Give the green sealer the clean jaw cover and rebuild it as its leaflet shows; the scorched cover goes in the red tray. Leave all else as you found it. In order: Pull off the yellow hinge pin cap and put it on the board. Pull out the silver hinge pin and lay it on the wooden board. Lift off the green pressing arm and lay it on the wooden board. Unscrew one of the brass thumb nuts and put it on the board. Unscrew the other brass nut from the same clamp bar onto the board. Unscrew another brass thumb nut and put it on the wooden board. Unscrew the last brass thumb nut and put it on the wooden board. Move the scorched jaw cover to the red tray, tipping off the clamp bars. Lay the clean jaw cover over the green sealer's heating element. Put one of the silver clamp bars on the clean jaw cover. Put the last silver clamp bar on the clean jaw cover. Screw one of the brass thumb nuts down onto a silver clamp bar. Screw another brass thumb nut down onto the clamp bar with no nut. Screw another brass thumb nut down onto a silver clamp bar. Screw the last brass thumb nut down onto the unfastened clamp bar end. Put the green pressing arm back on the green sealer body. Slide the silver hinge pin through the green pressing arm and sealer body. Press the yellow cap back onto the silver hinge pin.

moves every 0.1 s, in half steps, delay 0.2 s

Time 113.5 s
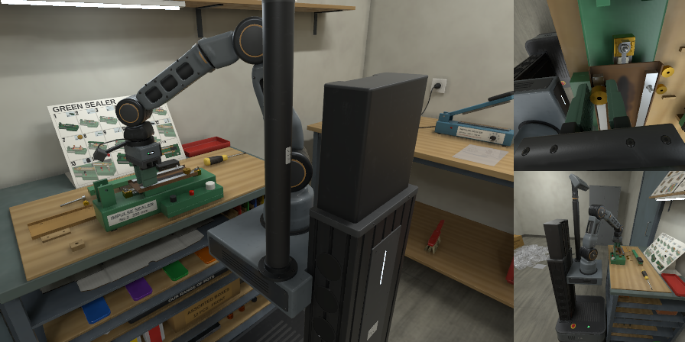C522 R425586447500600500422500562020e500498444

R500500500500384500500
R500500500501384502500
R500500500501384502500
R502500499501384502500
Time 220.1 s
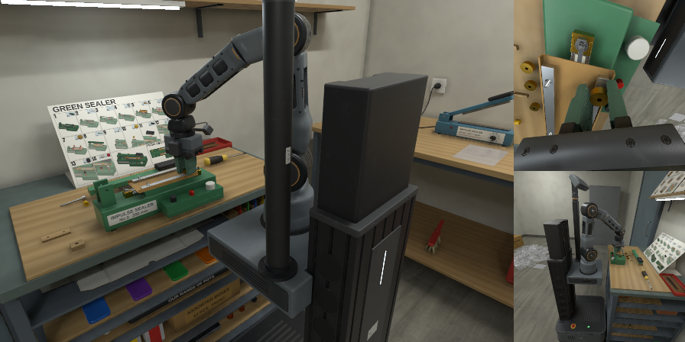C522 R448587466500600501585500447021e518495444

R500498500498618501500
R500498500500610500500
R500500500500470500500
hold
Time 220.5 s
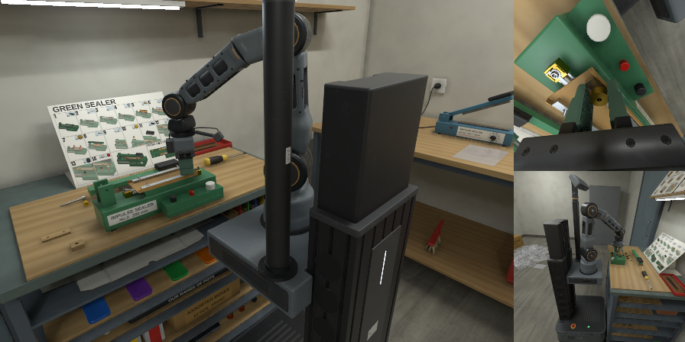C522 R448587466500600500513500401023e518495444

hold
R500500500500496500500
hold
R500500500500514500500
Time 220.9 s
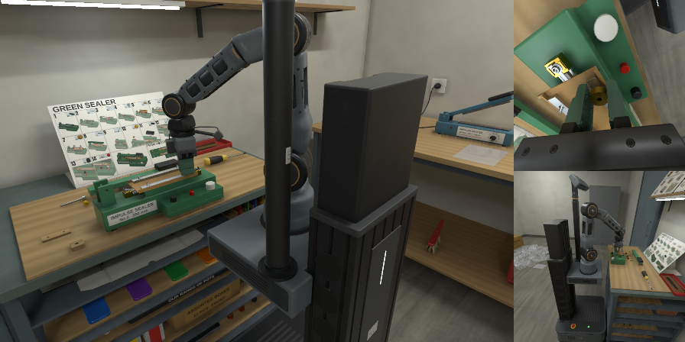C522 R448587466500600500536500407021e518495444

R500500500500558500500
R500500500500586500515
R502500499500556500509
hold
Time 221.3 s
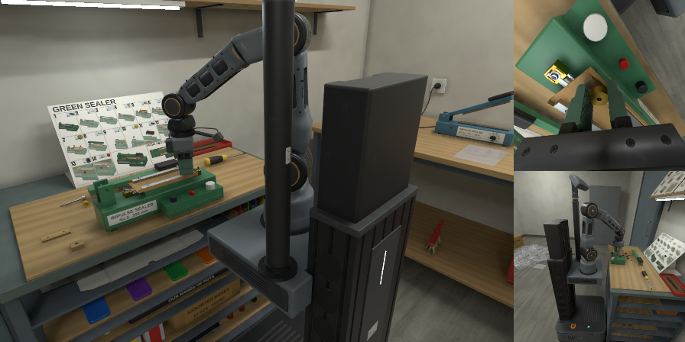C522 R448587466500600500509500400023e518495444

hold
R500500500
hold
R500496500
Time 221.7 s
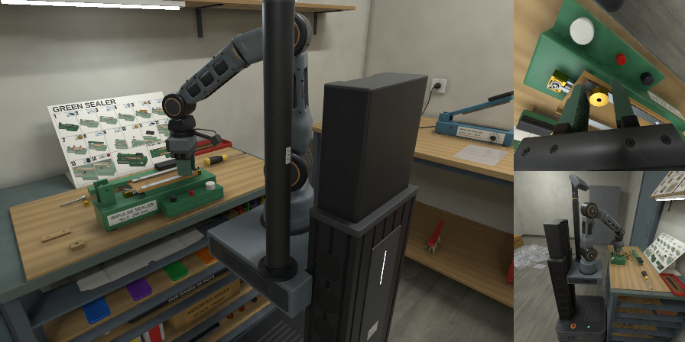C522 R448587466500600500493500400031e519495444

R500484500
R500466500500488500500
R498446501500456500500
R494432502500428500500
R487426506500410500500
